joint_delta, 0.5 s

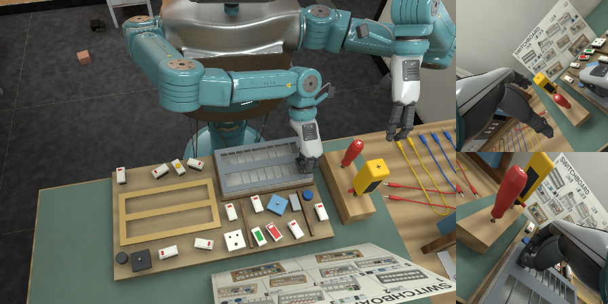R joints 122 -16 -98 90 72 -84 103, 435 167 99, 0 0 -100, 100 9 0, 18, tips 15 30 124, 22 64 125, 4 64 125. L joints 104 65 -40 123 87 -112 51, 432 309 279, 0 0 -100, -100 0 0, 96, tips 15 12 123, 21 -106 124, 4 -106 125. Torso joints 208. Camera 842 -78 854, -51 5 -86, 9 100 0

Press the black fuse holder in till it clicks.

R437500511499442471495501t500499501i499501500m500500500 L497502499498498504497500
